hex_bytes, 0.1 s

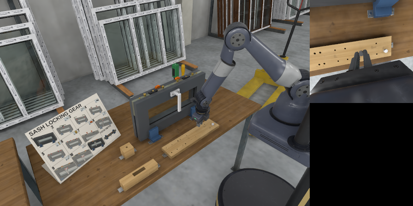R 220 812 927, 2 97 23, 69 -18 70, 14. Base. Camera 1629, -3 57 82, 100 6 0

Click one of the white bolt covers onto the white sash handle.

81A8187B5774883780FFF800800800
